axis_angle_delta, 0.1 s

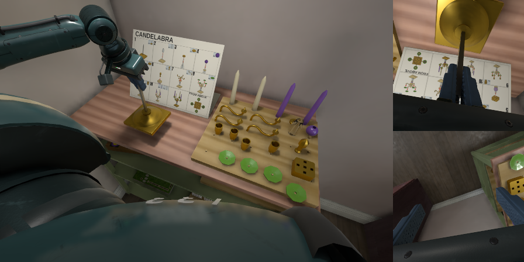R 396 -334 297, 0 0 -100, 0 100 0, 110. L 416 443 213, 33 4 -94, -8 100 1, 8. Base. Head 31 50. Camera 98 42 549, 56 33 -76, 51 -86 0

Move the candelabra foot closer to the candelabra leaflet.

right position: -0.1 -0.2 0.0; rotation: 0.82 -0.57 -0.01 0.2
left position: 0.9 -4.8 -0.7; rotation: -0.26 -0.41 -0.87 2.3; gripper: 0.0
